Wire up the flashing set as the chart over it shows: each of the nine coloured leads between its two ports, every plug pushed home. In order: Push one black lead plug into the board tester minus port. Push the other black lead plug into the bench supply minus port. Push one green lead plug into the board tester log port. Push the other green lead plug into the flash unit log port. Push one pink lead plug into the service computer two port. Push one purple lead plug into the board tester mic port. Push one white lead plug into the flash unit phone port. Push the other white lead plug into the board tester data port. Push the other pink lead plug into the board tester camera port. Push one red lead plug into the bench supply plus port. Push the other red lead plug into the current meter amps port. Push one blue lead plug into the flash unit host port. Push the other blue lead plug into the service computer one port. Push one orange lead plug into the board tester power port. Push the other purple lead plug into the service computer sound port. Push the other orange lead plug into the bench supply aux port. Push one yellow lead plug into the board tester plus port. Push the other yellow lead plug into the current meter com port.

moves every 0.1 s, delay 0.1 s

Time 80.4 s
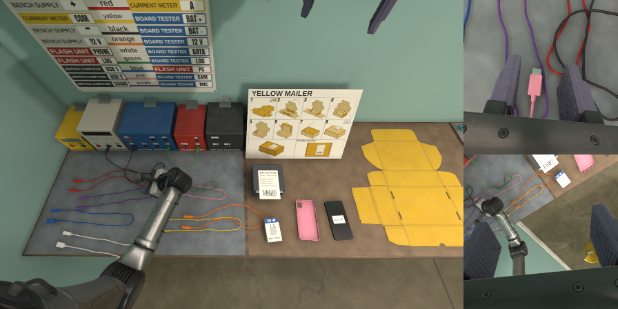C561 R546546339500600500590500457094e559517260 L418692322416553510512501599040e430660240

L500519500
L500516500
L500512501
L500506500
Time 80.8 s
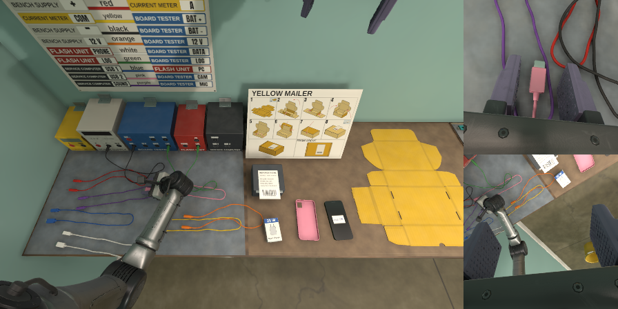C561 R546546339500600500590500457094e559517260 L418699322416553511513500599040e431660241

hold
hold
L500500500501500500473
hold
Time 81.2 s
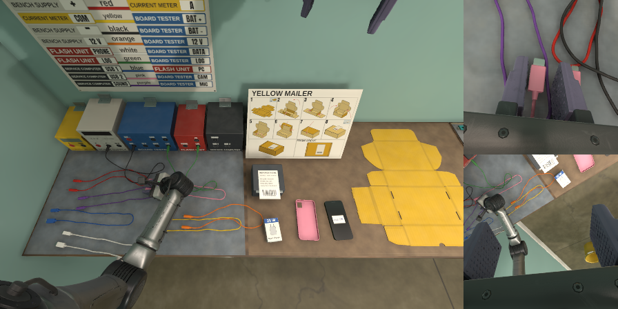C561 R546546339500600500590500457094e559517260 L418700322416553511513500599023e431660241

hold
hold
hold
hold
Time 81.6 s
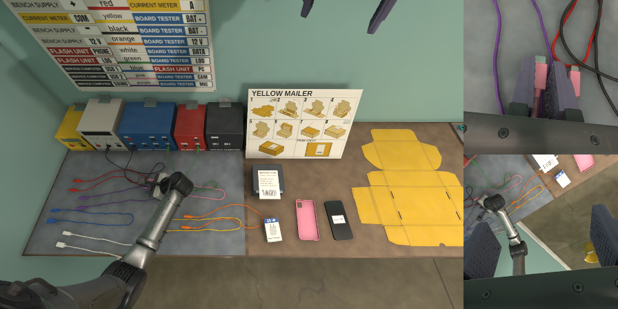C561 R546546339500600500590500457094e559517260 L418700322416553511513499599015e431660241

hold
hold
hold
L501492500500501500500
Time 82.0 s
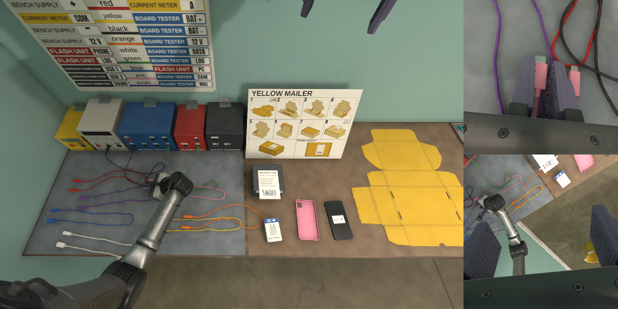C561 R546546339500600500590500457094e559517260 L418700322416553511513500599015e431660241

L503483501500502500500
L510471505500506500500
L519463509500512500500
L527462512500516500500
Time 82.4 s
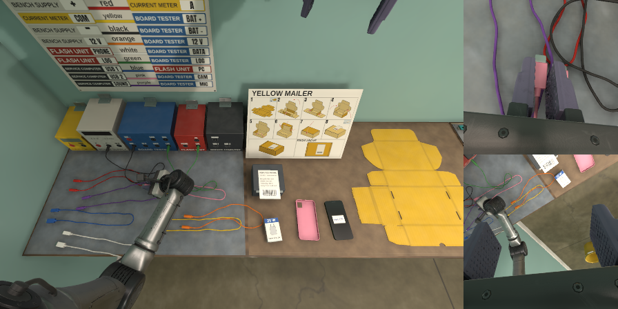C561 R546546339500600500590500457094e559517260 L421691323417553517520500598015e430660240

L530466513499518501500
L532472514500519501500
L533477515500519500500
L535484514500519500500
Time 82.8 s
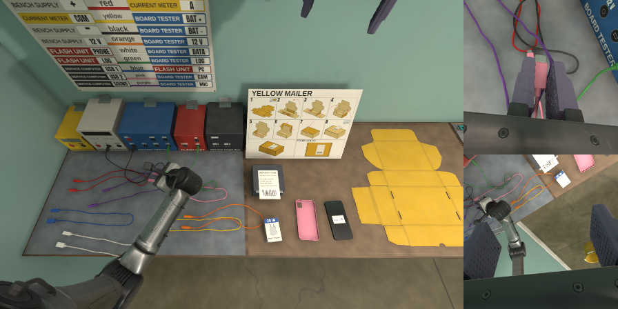C561 R546546339500600500590500457094e559517260 L434678328424553538545500590015e428660240

L536488515500519500500
L537493515500519500500
L538496515500519499500
L538498514500520499500
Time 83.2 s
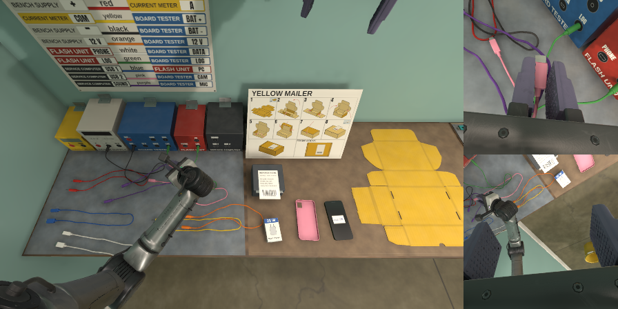C561 R546546339500600500590500457094e559517260 L449673335437553557567501574015e429659244

L538499514500520500500
L538499514500519500500
L539499514500519499500
L539499514499519499500
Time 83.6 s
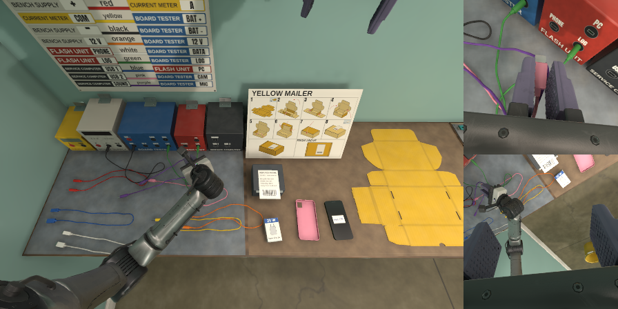C561 R546546339500600500590500457094e559517260 L466673341455553572585501552015e430659248

L539501514499520500500
L540507514500520500500
L542513514500519499500
L543521513500519499500
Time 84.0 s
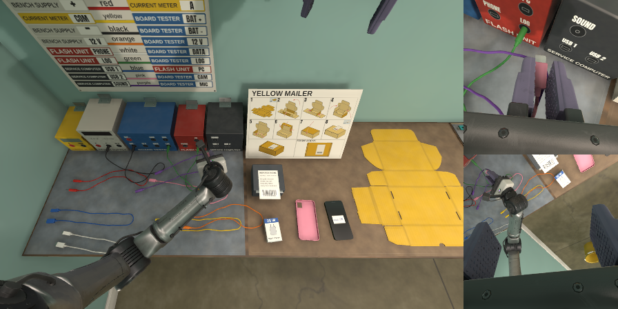C561 R546546339500600500590500457094e559517260 L482674347477554581596501526015e432658254

L542528514500519499500
L531532517499516499500
L518530520499513499500
L507519519500508500500
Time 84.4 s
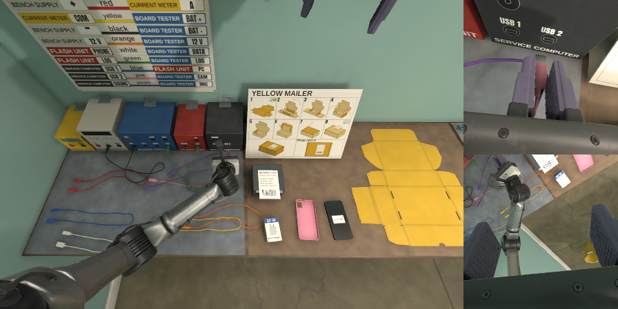C561 R546546339500600500590500457094e559517260 L498686353498554584600500502015e435656262

L501508516500503500500
L500502509
hold
hold
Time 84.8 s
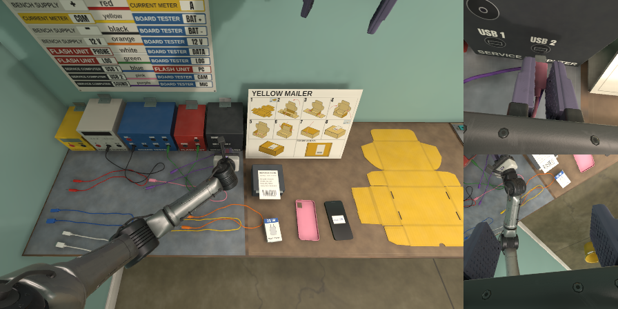C561 R546546339500600500590500457094e559517260 L499690359502554584600500497015e437654267

hold
L500500501
hold
hold
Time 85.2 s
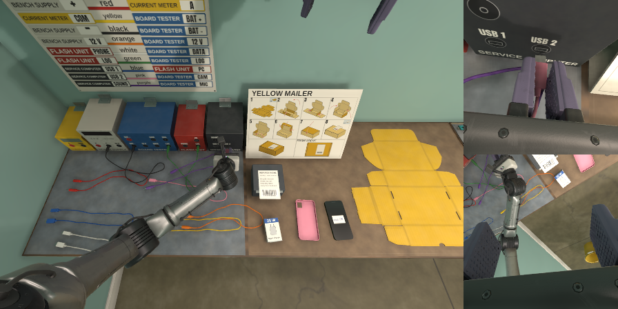C561 R546546339500600500590500457094e559517260 L499690359502554584600500497015e437654267

hold
hold
hold
L500500503499501500500
